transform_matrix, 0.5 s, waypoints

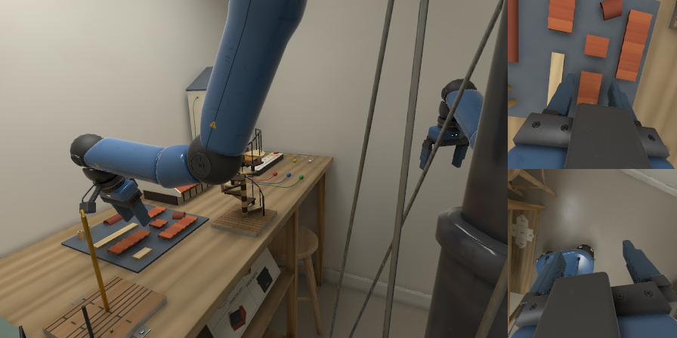R 462 -332 953, 16 -5 -99, -1 -100 5, 94. L 355 584 891, 32 -19 -93, -51 -86 0, 56. Base. Camera -343 295 1235, 95 -5 -31, -6 -100 -4
right matrix: 0.987 -0.012 0.162 0.462 -0.004 -0.999 -0.049 -0.332 0.163 0.048 -0.986 0.953; gripper: 0.094
left matrix: 0.797 -0.512 0.320 0.355 -0.475 -0.859 -0.191 0.584 0.373 0.000 -0.928 0.891; gripper: 0.056
base: 0.000 0.000 0.000

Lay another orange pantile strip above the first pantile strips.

right matrix: 0.987 -0.012 0.162 0.462 -0.004 -0.999 -0.049 -0.332 0.162 0.048 -0.986 0.953
left matrix: 0.802 -0.504 0.321 0.356 -0.468 -0.864 -0.187 0.584 0.371 0.000 -0.928 0.855
